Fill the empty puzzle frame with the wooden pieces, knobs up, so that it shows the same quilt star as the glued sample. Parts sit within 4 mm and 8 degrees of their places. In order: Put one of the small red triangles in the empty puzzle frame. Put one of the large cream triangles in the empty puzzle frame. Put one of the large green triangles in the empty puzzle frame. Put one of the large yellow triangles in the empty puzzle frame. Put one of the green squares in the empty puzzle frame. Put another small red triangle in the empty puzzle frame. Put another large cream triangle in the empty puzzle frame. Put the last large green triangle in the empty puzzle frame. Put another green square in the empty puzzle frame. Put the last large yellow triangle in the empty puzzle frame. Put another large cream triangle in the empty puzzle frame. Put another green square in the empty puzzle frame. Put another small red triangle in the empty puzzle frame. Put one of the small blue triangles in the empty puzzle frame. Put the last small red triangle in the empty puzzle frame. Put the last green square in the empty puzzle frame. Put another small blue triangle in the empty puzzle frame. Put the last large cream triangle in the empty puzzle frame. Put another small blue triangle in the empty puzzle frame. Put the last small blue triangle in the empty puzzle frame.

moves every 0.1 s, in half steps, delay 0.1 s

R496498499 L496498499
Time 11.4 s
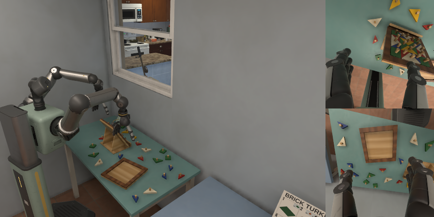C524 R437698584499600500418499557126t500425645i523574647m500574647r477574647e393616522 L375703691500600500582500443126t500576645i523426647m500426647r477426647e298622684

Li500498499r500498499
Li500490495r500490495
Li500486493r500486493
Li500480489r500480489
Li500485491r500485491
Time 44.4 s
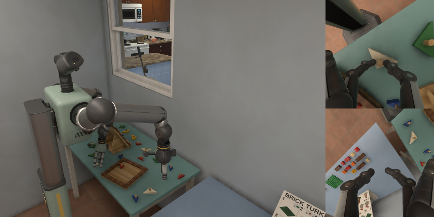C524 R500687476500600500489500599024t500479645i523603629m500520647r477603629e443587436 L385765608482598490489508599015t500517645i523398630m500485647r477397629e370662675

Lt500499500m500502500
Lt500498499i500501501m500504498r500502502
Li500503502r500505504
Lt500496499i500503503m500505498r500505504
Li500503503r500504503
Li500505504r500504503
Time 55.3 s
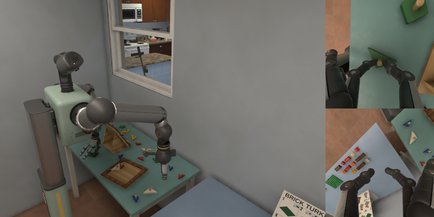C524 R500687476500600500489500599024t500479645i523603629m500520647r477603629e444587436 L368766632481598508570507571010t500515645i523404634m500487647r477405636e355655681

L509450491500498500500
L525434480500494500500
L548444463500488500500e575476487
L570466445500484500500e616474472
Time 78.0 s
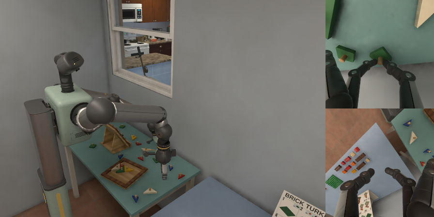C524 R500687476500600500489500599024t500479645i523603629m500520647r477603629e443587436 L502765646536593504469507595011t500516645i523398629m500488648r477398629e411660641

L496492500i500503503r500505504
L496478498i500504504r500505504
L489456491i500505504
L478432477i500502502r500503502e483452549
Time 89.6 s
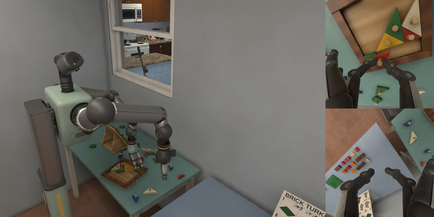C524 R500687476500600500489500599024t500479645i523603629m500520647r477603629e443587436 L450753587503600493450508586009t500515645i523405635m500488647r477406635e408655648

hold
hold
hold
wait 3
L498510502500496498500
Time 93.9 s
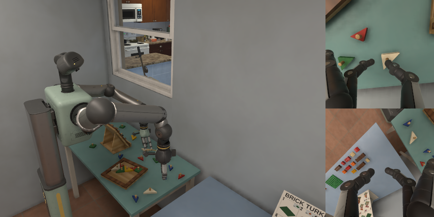C524 R500687476500600500489500599024t500479645i523603629m500520647r477603629e443587436 L468756645503600492463508592024t500521645i523399630m500480647r477401632e401648659

L501514512500502498500
hold
hold
hold
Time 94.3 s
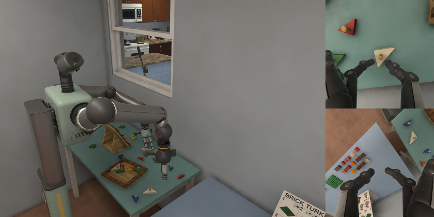C524 R500687476500600500489500599024t500479645i523603629m500520647r477603629e443587436 L469759649503600492464509593024t500521645i523398629m500480647r477401632e402650658

hold
hold
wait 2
L498508498
L498518498502498500500
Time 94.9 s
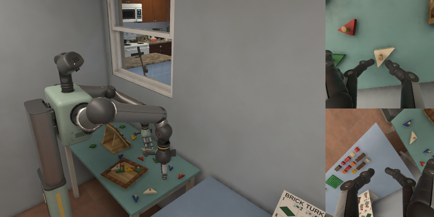C524 R500687476500600500489500599024t500479645i523603629m500520647r477603629e443587436 L469759649503600492464508593024t500521645i523398629m500480647r477401632e402650658

L496524498
L496522500500500500500
L498516500
L498508500
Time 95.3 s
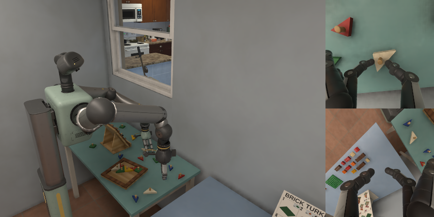C524 R500687476500600500489500599024t500479645i523603629m500520647r477603629e443587436 L469765649503600493463508593024t500521645i523398629m500480647r477401632e403653656

L498502500
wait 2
L496498500
Lt500498500m500503499r500497497
Lt500495500m500506499
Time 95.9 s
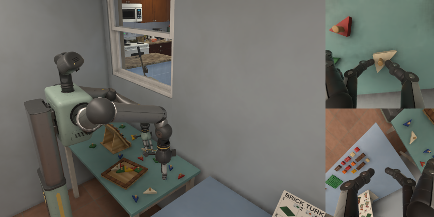C524 R500687476500600500489500599024t500479645i523603629m500520647r477603629e443587436 L469765649503600493464508593024t500521645i523398629m500480647r477401632e403654655

hold
Lt500495500m500505500
Lt500495500m500504500r500496496
Lt500495500m500504500
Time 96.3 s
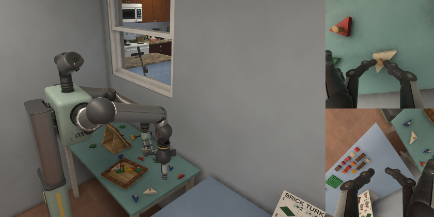C524 R500687476500600500489500599024t500479645i523603629m500520647r477603629e443587436 L469765649503600493463508593014t500517645i523398629m500486646r477402633e403654655

Lt500498500m500502500
Lt500498499i500502502m500504498r500497497
L498496500i500504504r500498498
L498486500t500497499i500506505m500505498r500499499
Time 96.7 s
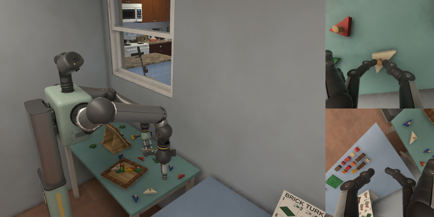C524 R500687476500600500489500599024t500479645i523603629m500520647r477603629e443587436 L469765649503600493463508593011t500515645i523398629m500487647r477402633e403654655

L496470496i500504503
L489444483500504500500e493460521
L481430461500510500500i500503502m500504499r500498498
L467444432500516500500
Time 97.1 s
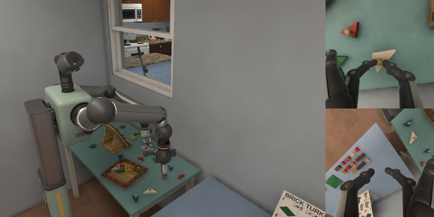C524 R500687476500600500489500599024t500479645i523603629m500520647r477603629e443587436 L468759647503600493465508593010t500515645i523403634m500487646r477404635e402649658

L455474405500522500500
L450488387500526500500
L448496379498528500500e515502487
L448500379498530502500e524502476
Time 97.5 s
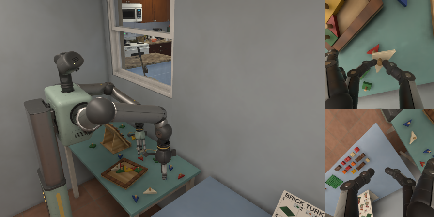C524 R500687476500600500489500599024t500479645i523603629m500520647r477603629e443587436 L460751628502600493480507598010t500515645i523405635m500487646r477406637e399645662

L448500383500528500500
L450504393500526500500
L458510409498522500500
L474510442498514500500
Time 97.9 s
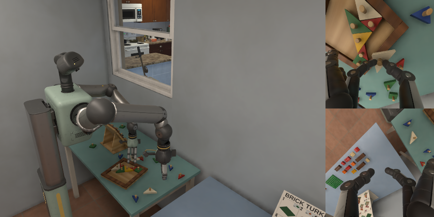C524 R500687476500600500489500599024t500479645i523603629m500520647r477603629e443587436 L449752602501600493501507600010t500515645i523406636m500487646r477406637e404646656

L486506473
L493502490500502502500
hold
hold
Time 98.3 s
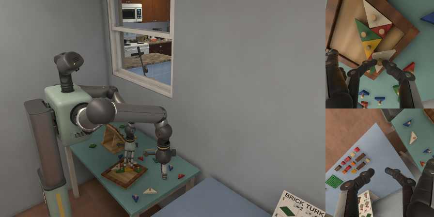C524 R500687476500600500489500599024t500479645i523603629m500520647r477603629e443587436 L445753594499600493508507599010t500515645i523406636m500487646r477406637e407649652

hold
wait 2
L498498500500500498500
hold
hold
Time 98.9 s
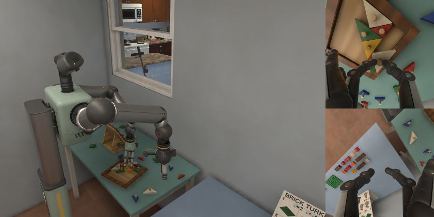C524 R500687476500600500489500599024t500479645i523603629m500520647r477603629e443587436 L445753594500600492508508599010t500515645i523406636m500487646r477406637e407649652

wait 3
L496510502502502498500
L496522502504504498500
L496524500
L498520500
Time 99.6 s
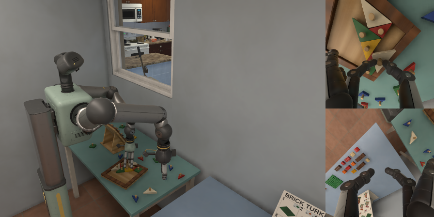C524 R500687476500600500489500599024t500479645i523603629m500520647r477603629e443587436 L445756594500600494509506599010t500515645i523406636m500487646r477406637e407650652

L498514502
L498508502
L498504500
L496506498
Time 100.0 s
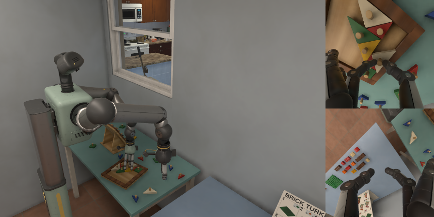C524 R500687476500600500489500599024t500479645i523603629m500520647r477603629e443587436 L445759594500600494509506599010t500515645i523406636m500487646r477406637e407652651

L498508500
L500508500
L500508500
L500506500
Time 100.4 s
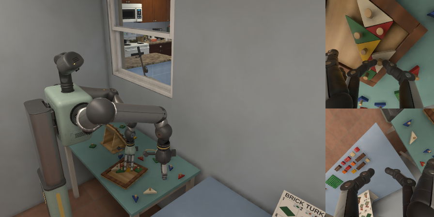C524 R500687476500600500489500599024t500479645i523603629m500520647r477603629e443587436 L446761594500600494509506599010t500515645i523406636m500487646r477406637e407653650

hold
L498500500
hold
hold
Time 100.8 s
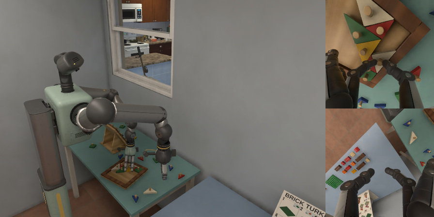C524 R500687476500600500489500599024t500479645i523603629m500520647r477603629e443587436 L446762594500600494509506599010t500515645i523406636m500487646r477406637e407654650

hold
L498500500t500499499m500502499r500498498
Lt500499500m500501500r500499500
Lt500501500m500499500
L498500500t500501500m500499500
Lt500502500m500498500r500499500
L498496500t500502500
L498484502t500506500i500499500m500495500
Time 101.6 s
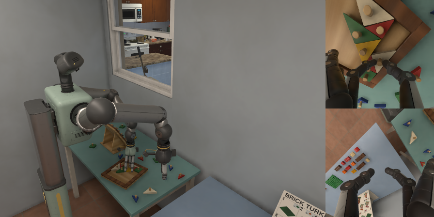C524 R500687476500600500489500599024t500479645i523603629m500520647r477603629e443587436 L446763594500600494509506599012t500515645i523406636m500486647r477406637e407654650

L502470504500500498500t500506500i500496497m500495500r500496497e504478504
L523458512500496496500i500494496e506466506
L548456523500490494500t500502500i500496496
L577470537499484492500r500495496
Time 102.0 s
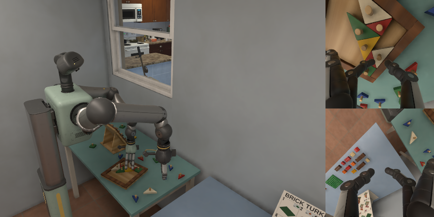C524 R500687476500600500489500599024t500479645i523603629m500520647r477603629e443587436 L449757595502600494508506599022t500521645i523403634m500481647r477404635e408650651

L604488549497480488500i500496497r500496496
L614498554497480486500r500496496
L614502554499480486500
L606510549501480486500
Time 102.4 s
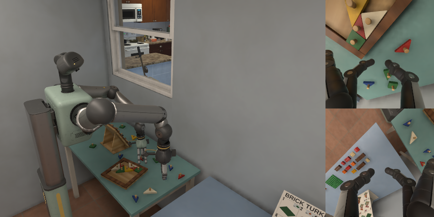C524 R500687476500600500489500599024t500479645i523603629m500520647r477603629e443587436 L470754605510599493495507600024t500522645i523398630m500480647r477401633e409648649

L589518540501482488500e525516452
L558522528501488490500
L529522514
L506514506500498496500
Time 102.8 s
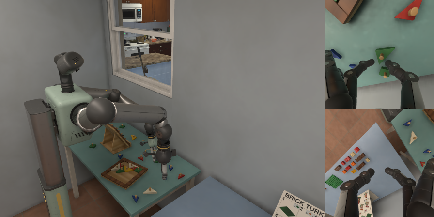C524 R500687476500600500489500599024t500479645i523603629m500520647r477603629e443587436 L489756613518598495483508598024t500522645i523398629m500480647r477402633e414651640

hold
hold
L498498500
hold
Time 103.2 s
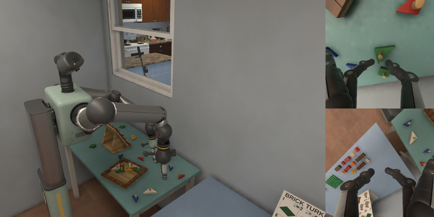C524 R500687476500600500489500599024t500479645i523603629m500520647r477603629e443587436 L491759615520598495482508598024t500522645i523398629m500480647r477402633e414653640

hold
hold
hold
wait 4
L496508498
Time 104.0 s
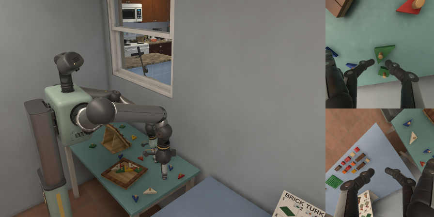C524 R500687476500600500489500599024t500479645i523603629m500520647r477603629e443587436 L491759615520598496482508598024t500522645i523398629m500480647r477402633e414653640

L496518498
L496522500
L498522500
L498518500
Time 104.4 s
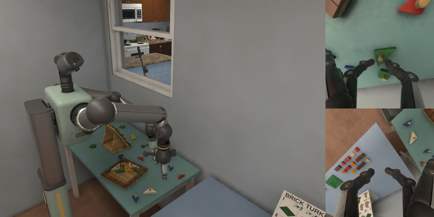C524 R500687476500600500489500599024t500479645i523603629m500520647r477603629e443587436 L491762614520598496482508598024t500522645i523398629m500480647r477402633e414655638

L496508500
L496500500
hold
hold
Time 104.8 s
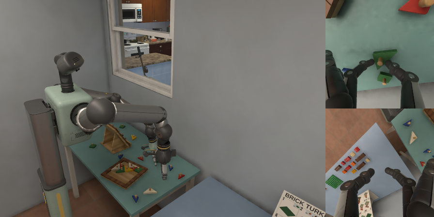C524 R500687476500600500489500599024t500479645i523603629m500520647r477603629e443587436 L491765614520598496482508598024t500522645i523398629m500480647r477402633e414657637

Lt500496500m500504500
Lt500494500m500505500
Lm500505500
Lt500494500m500505500
Lt500494500m500505500
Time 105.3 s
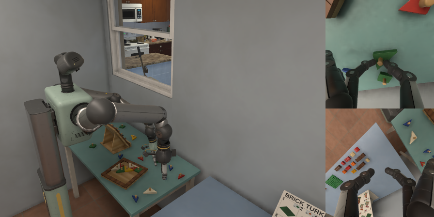C524 R500687476500600500489500599024t500479645i523603629m500520647r477603629e443587436 L491765614520598496482508598014t500517645i523398629m500485647r477402633e414657637

Lt500494500m500505500
Lt500498499m500504498
Li500503503m500505498r500498498
L498492500i500504503r500499499
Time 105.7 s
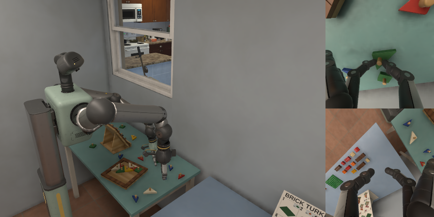C524 R500687476500600500489500599024t500479645i523603629m500520647r477603629e443587436 L491765614520598496482508598010t500514646i523398629m500486648r477402633e414657637

L496480500i500504503m500504498r500499499
L492458497500506500500t500497499i500503502r500499499
L483436489500514500500i500504503
L469436480500528500500
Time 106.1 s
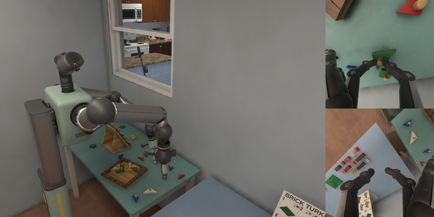C524 R500687476500600500489500599024t500479645i523603629m500520647r477603629e443587436 L490759614520598495486508599010t500515645i523402633m500487646r477404635e414654639

L454456467500548500500e492456531
L441480458500560502500
L437492454500564502500
L435498452498566500500
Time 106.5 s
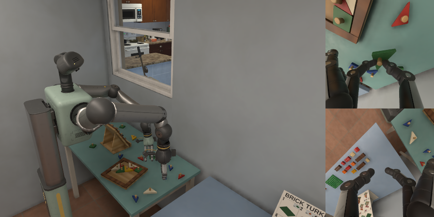C524 R500687476500600500489500599024t500479645i523603629m500520647r477603629e443587436 L482751607518598490516507598010t500515645i523405635m500487646r477405636e412645647

L434500450498568500500
L434498450500568500500
L435498452500568500500e509478491
L437498452498566502500e513476485
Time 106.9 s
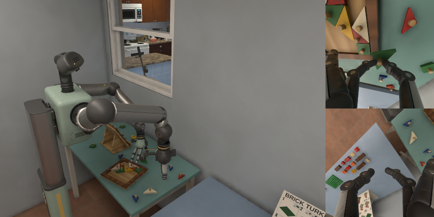C524 R500687476500600500489500599024t500479645i523603629m500520647r477603629e443587436 L466751595509598482568507573010t500515645i523405635m500487646r477405636e411641649

L436498450498566502500
L437502452500566500500
L435504452500568500500
L439506454498562502500
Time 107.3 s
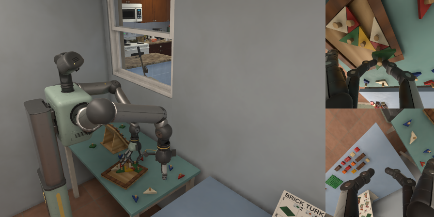C524 R500687476500600500489500599024t500479645i523603629m500520647r477603629e443587436 L454751585500598480593507537010t500515645i523405635m500487646r477405636e414636646

L449506459498554502500
L460506471500540500500
L477504484500524500500
L487502493500510500500
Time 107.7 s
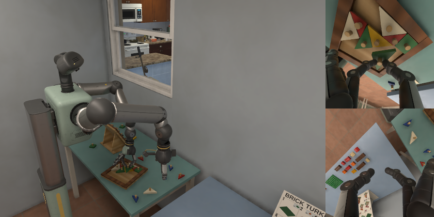C524 R500687476500600500489500599024t500479645i523603629m500520647r477603629e443587436 L442753576491598482600508494010t500515645i523405635m500487646r477405636e417635640

hold
hold
L498498500500500500500
hold
hold
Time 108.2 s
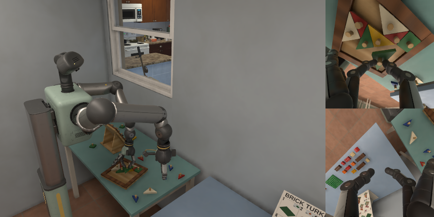C524 R500687476500600500489500599024t500479645i523603629m500520647r477603629e443587436 L441753576490598482599508492010t500515645i523405635m500487646r477405636e418635639

hold
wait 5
L496510500498502494500
L496522498497502488500
L496524500e502512496
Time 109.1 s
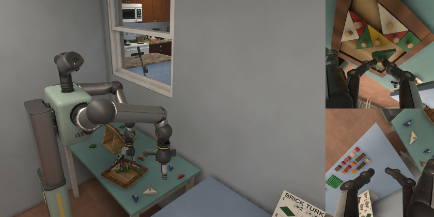C524 R500687476500600500489500599024t500479645i523603629m500520647r477603629e443587436 L441754576492598481599507491010t500515645i523405635m500487646r477405636e418636639

L498520500500500496500e503510492
L498512500
L498506500
L498506500
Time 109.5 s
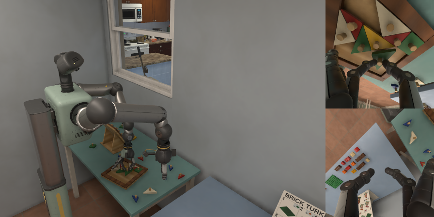C524 R500687476500600500489500599024t500479645i523603629m500520647r477603629e443587436 L441759575496598481600503491010t500515645i523405635m500487646r477405636e417638639

L498506500
L496508502
L496508502m500503500e494518506
L498508502e493524509
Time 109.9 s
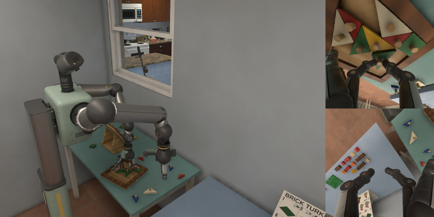C524 R500687476500600500489500599024t500479645i523603629m500520647r477603629e443587436 L441761575496598481600503491010t500515645i523405635m500487646r477405636e417640638

L498506502e494522504
L498502502
L496502500
hold
